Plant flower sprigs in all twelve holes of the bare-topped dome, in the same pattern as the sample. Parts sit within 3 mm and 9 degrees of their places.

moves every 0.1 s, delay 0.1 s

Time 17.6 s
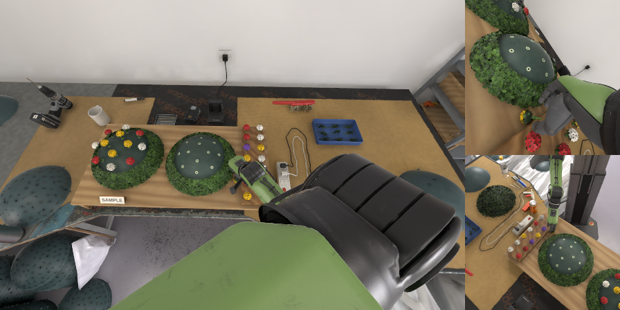C560 R507691334512599502451504587041t515519624i523575625m506575625r490540566e558632254 E467560

R500507501497504500500
R500502500
R501500499500500500500
hold
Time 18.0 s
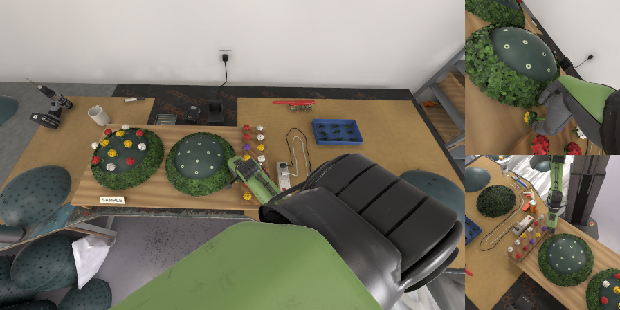C560 R506694335511599496457508590041t515519624i523575625m506575625r490540566e554633256 E467560

R500500500
R500504500499500500500
R500508500498501499500
R500511500497501499500
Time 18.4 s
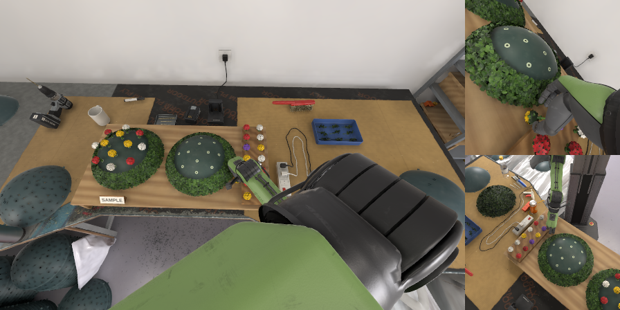C560 R506695335511599496457509590041t515519624i523575625m506575625r490540566e554633256 E467560

R500512500497501499500
R501513500497501498500
R501513500497501498500
R501511500497501499500
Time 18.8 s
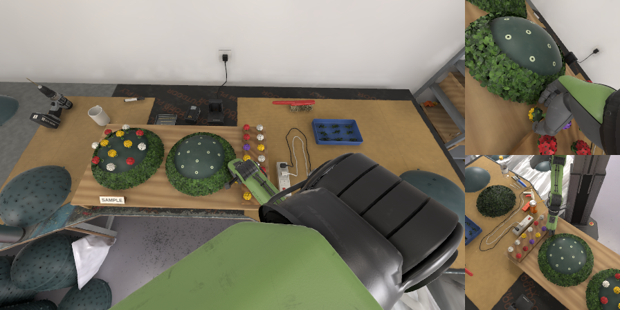C560 R507701334513599490459514590041t515519624i523575625m506575625r490540566e552634258 E467560

R500508500498501499500t500505500i500496500m500496500
R500505500t500512500i500489500m500488500
Ri500489500m500488500
R500501500499500500500t500501500i500499500m500499500
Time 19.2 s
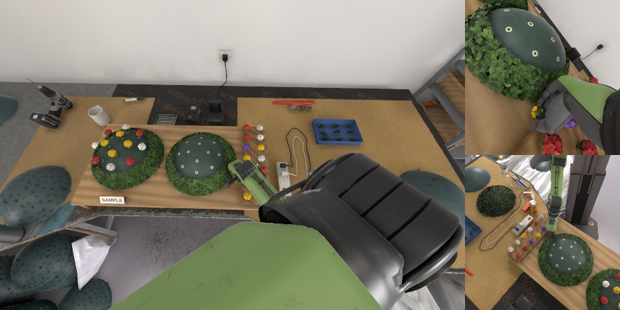C560 R507704334514598488460517590033t515523624i523571625m506571625r490540566e550634260 E467560

Rt500501500i500501500m500501500r500500499
Rt500504499i500499500m500499499r500500498
R500500500500500500500t500504500
Rr500500498
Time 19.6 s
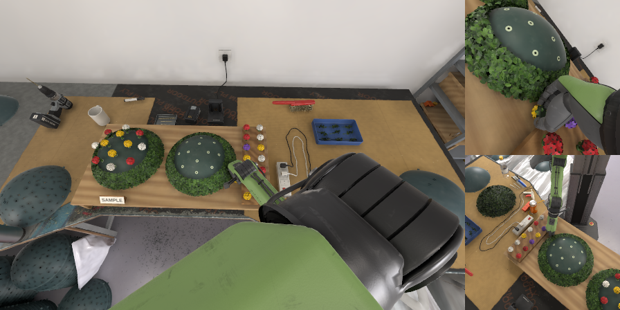C560 R507704334515598487460518590024t515528624i524567626m507567625r490540564e550634260 E467560

hold
R500499500
R500492499502499501500
R500486499504497501500
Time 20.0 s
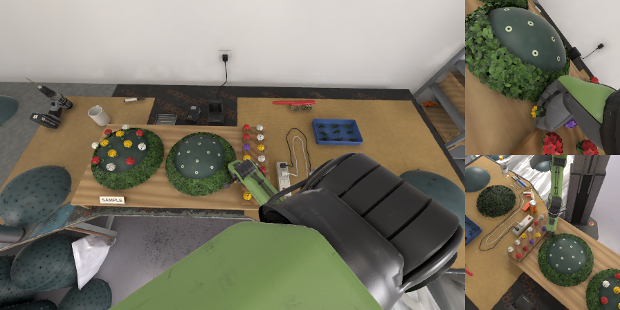C560 R507704334514598487460518590024t515528625i524566626m507567625r490540563e550634260 E467560

R500486499502492497500
R498488499500487492500
R496490498498484490500
R495492498497483490500
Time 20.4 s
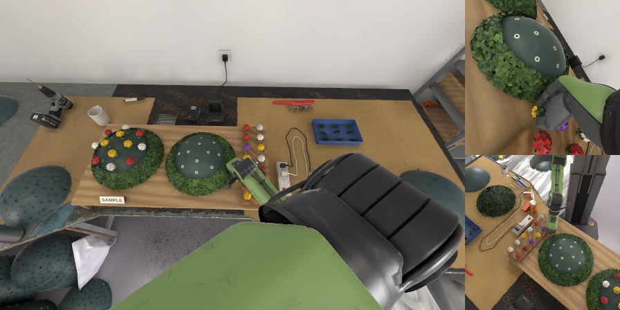C560 R506699334520598492451517586023t515528625i524566626m507567625r490540563e551634259 E467560

R495493497496484490500
R496493496495484491500
R496494495494484491500
R495495495493484491500
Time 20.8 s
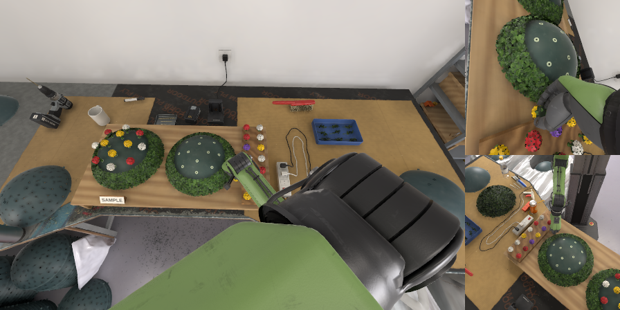C560 R506695333538592494434531568023t515528625i524566626m507567625r490540563e546635261 E467560

R495496495493484492500
R495497495492484492500
R495498494492484493500
R495498494491484493500
